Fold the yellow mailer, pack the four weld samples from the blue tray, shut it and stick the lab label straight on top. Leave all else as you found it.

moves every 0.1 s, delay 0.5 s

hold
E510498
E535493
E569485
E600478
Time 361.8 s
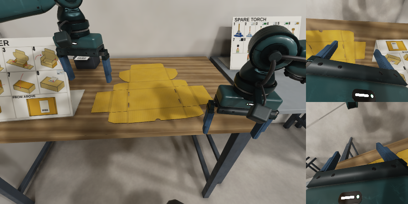C539 R549578313499600501401499513110e615533277 L453559352500600501401500514110e399515299 E507539

E617475
E617475
E597479
E563486
hold
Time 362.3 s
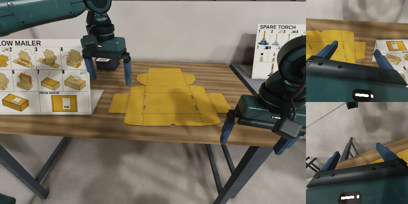C537 R562578303500600501404499529110e622534257 L474560358500600501405500530110e412516314 E517537

hold
hold
hold
hold
hold
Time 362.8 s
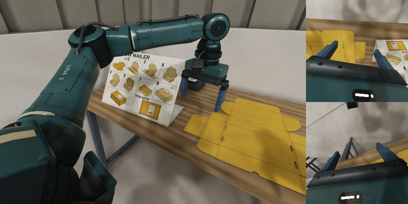C530 R591581262500600501431499573110e620536193 L541563353501600500432500573110e466519346 E547530

E499501
E485504
E457511
E422519
E392527
E373532
E372532
E386529
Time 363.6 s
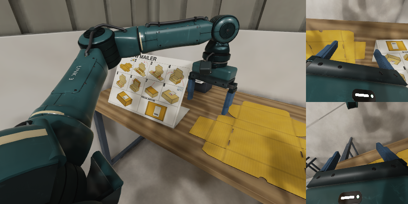C530 R592581261500600501432499574110e620536191 L543563352501600500433500574110e467519346 E547530

E416521
hold
hold
hold
hold
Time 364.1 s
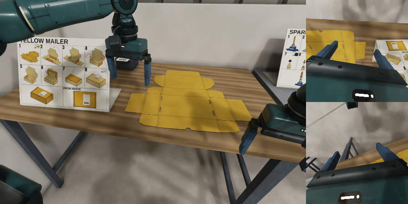C539 R557578308499600501403499523110e619533266 L465559356500600501403500524110e406515308 E513539

hold
hold
hold
B501499501
B507495506
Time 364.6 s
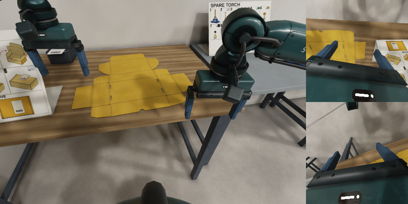C542 R537576319499600501400499500110e608532292 L437558345500600501400500501110e391514286 E500542

B516489514
B526482523
B534476531
B541472537
B546469541
B549468543
B550467545
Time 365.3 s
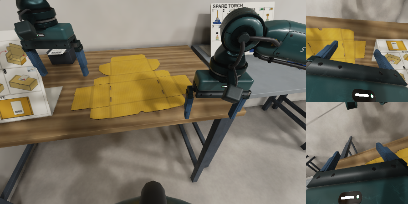C542 R537576319499600501400499500110e608532293 L437558345500600501400500501110e391514286 E500542

B548468544
B545470540
B540473535
B533477530
B525483523
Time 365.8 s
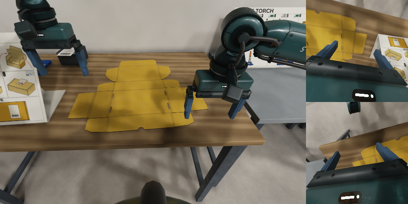C542 R537576319499600501400499500110e608532292 L437558345500600501400500501110e391514285 E500542

B515489515
B506496506
hold
hold
hold
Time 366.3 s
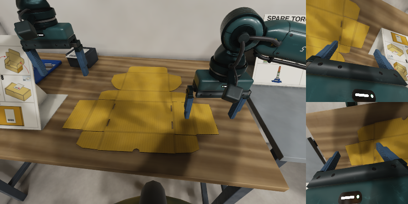C542 R537576319499600501400499500110e608532292 L437558345500600501400500501110e391514285 E500542

hold
R480505506500501507460 L505516487500501499460
R460510512500503513460 L510532474500503498460
R450512515500503516460 L511540468499503497460
R450511516501504516460 L511540467499503497460
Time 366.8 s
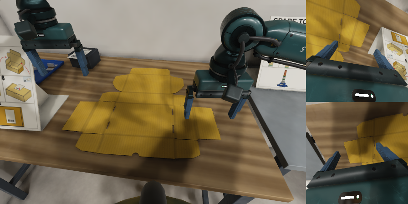C542 R537576319499600501400499500110e608532292 L437558345500600501400500501110e391514285 E500542

R451511516501504517460 L512539467499503497500e487513489
R452512515501503516460 L512539469500503497500
R455516513501503514460 L509538474500502497500
R460523511501502511460 L506538481499502497500
R468534508501501507460e483520507 L501538492499501497500
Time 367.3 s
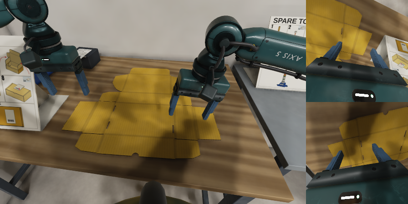C542 R519581325479598501402479505079e601538298 L442573333503600500400503505078e384521281 E500542

R477540504500501503460e483518506 L497535501499500497500
R487528501500501501466 L497521504
R495511500 L499507502500500499500
R500501500501500500500
R500500500
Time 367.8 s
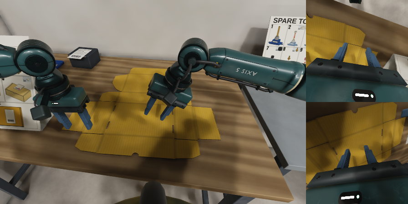C542 R499589331459591504409459508038e593546303 L446592321508600499401508509056e380527278 E500542

hold
hold
hold
R500506500 L500505500
R500512500 L501509500
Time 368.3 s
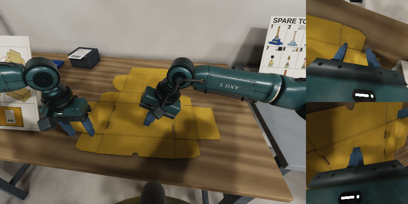C542 R494599331458591504410458509000e588551304 L445599323510599499401510509056e379531278 E500542

R499516501 L502511501
R499514501 L502510501
R500509500
hold
L500501501
hold
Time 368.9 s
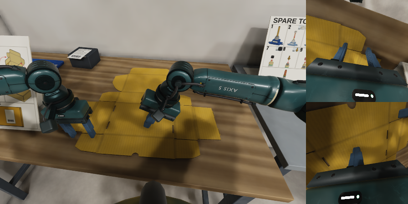C542 R494603331458591504410458508000e588553304 L445602323510599499401510509056e380532279 E500542

hold
R500507500 L503501500
R500509500 L507501500
R500510500 L509501500
R500511500 L509501500
L507497500500500498500
L507491500500501496500
L508483500499501491500
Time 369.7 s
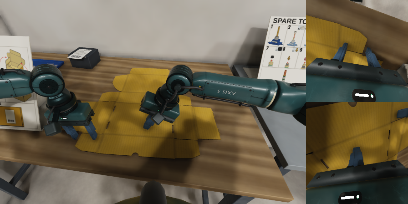C542 R493603332457590505410457508000e588553304 L446604323510600499401510509056e380533280 E500542

L510478500499501486500e492496487
L513477500499500484500e491497486
L513479499499500485500
L501492500499501492500
L487508502500501499500
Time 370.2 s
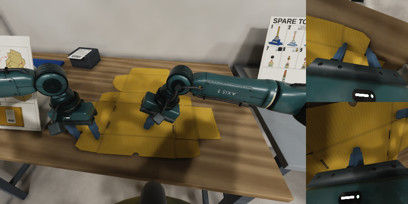C542 R494604332458590505410457508000e588553304 L448601323511599499401511509057e381532280 E500542

L485522502500500503500
L493527501
L506514500499500494500
L514495500499500485500
L519481499
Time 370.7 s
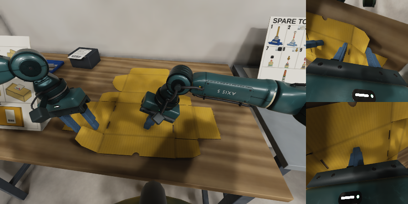C542 R493604332457590505410457508000e588553304 L449593322528596498404528509056e376532274 E500542

L526476498
L533478498500501502500
L537484498500500504500e521483528
L538495497500500503500
L538506497
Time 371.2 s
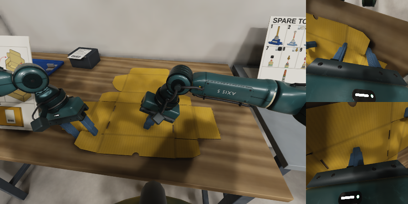C542 R494604332458590505410457508000e588553304 L449598323537593497407537508056e376535273 E500542

L533516498
L526521499
L516521500
L509517500
L503510500
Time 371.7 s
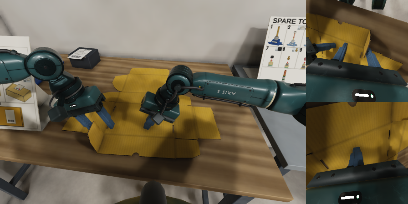C542 R493604332457590505410457508000e588553304 L465590321534594497406534508056e383530283 E500542

L501504500
hold
hold
L499496519e507496505
R500509499 L496491538499500501500
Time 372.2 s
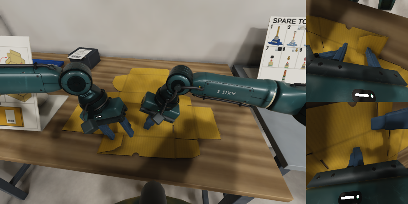C542 R494604332457590505410457508000e588553304 L477599320534594497406534509056e391532292 E500542

R500500499 L488490548500500503500
R500491500 L481493545500500505500
R503487507 L477494543501500506500
R507487514 L477495542501500507500
R511491520 L476497543501500507500e515496510
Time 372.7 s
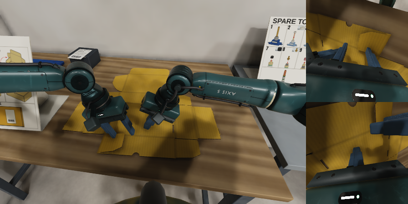C542 R494604332457590505410457508000e588553305 L477598325534594497406534509056e392532293 E500542

R512495523 L476499543501500506500e517497511
R512498522 L474502541501500507500e518500511
R512501520 L472507539501500508500e519504511
R511503517500499500500 L470512536501500507500e518508511
R508504513 L471515531501500506500e517509510
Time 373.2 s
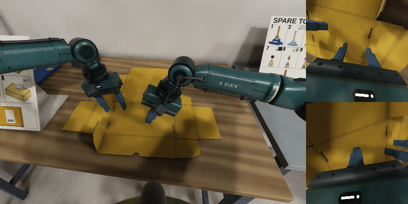C542 R496599335458591504410458508000e588551304 L467595348524597497403524509056e398531297 E500542

R504503507500500500500 L481511519
R502501503
hold
hold
hold
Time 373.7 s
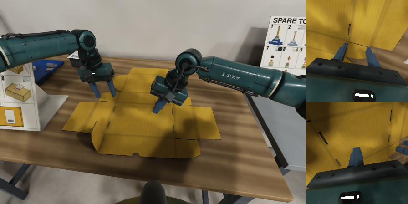C542 R502599347458591504410458508000e589551304 L451598370512599498401512509056e410533304 E500542

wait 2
R500507500 L500505500
R500513500 L500510500500499500500
R500517501500499500500 L500513500
R499515501 L501511500
R500510501 L501507500
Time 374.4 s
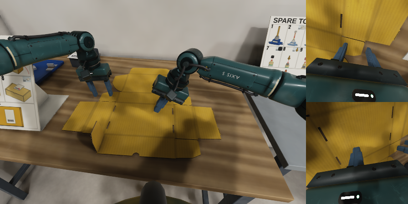C542 R503599347458591504410458508000e589551304 L449599371510599499401510509056e411534305 E500542

R500510500 L500504501
hold
hold
L504503500
R500510500 L507503500
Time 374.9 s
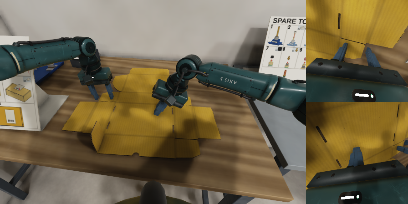C542 R502604348458590504410457507000e589553304 L449604372510599499401510508056e411536305 E500542

R500511500 L510502500
L512501500
L509497500500500498500
L508491500500500496500
L509483500499500491500
L511478500498501486500
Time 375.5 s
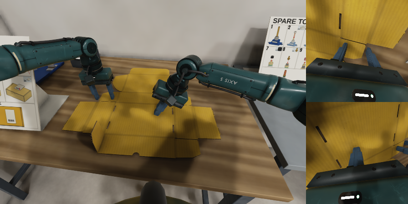C542 R503604348457590504410457507000e589554304 L451604372509600499401509508056e411536306 E500542

L514477499498501484500
R499511500 L514480499499501485500
L502493500499500492500e494499497
L488509501499500500500
L485523501500500504500
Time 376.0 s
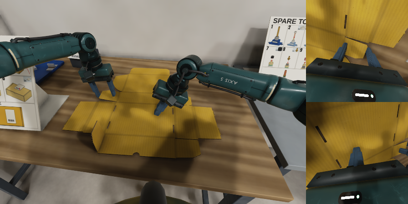C542 R503604348458590504410457507000e589554304 L452599372516599499402516507057e411535305 E500542

L492528501
L505514501499500494500
L514495501499500486500
L519481500499500488500
L527477498500501496500
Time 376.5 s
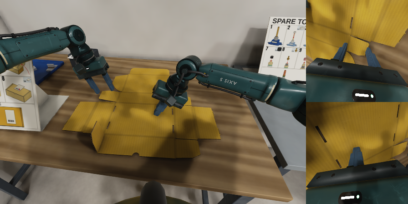C542 R502604348457590504410457507000e589554304 L451595371527596498404527507056e407535303 E500542

L534478498500501502500e514483506
L537484497500500504500
L540496498500500503500
L539507498
L533517499
